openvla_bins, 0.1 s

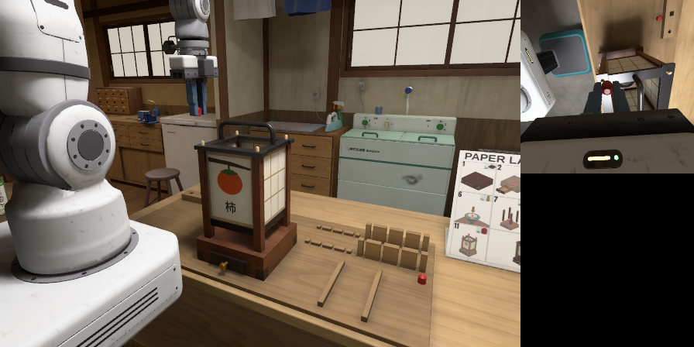R -149 -151 753, 2 95 31, 54 -27 80, 17. Base. Camera 482, -2 -95 -30

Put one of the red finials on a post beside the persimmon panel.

130 136 125 128 128 128 0 128 128 128
